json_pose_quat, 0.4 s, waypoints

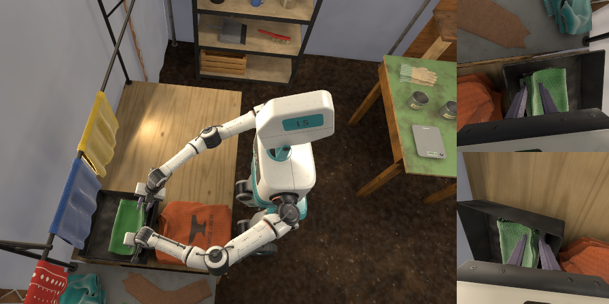R 662 106 853, 38 23 -90, -93 11 -36, 32. L 682 283 853, 36 -4 -93, 93 -11 36, 32. Base. Camera 346 544 2304, -6 -45 -89, -100 3 6
{"right": {"position": [0.662, 0.106, 0.853], "rotation": [0.223, -0.664, 0.712, -0.044], "gripper": 0.032}, "left": {"position": [0.682, 0.283, 0.853], "rotation": [0.137, 0.734, 0.654, 0.121], "gripper": 0.032}, "base": [0.000, 0.000, 0.000]}

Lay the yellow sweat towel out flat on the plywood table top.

{"right": {"position": [0.651, 0.106, 0.881], "rotation": [0.208, -0.665, 0.717, -0.029], "gripper": 0.035}, "left": {"position": [0.671, 0.282, 0.880], "rotation": [0.122, 0.737, 0.656, 0.106], "gripper": 0.035}}
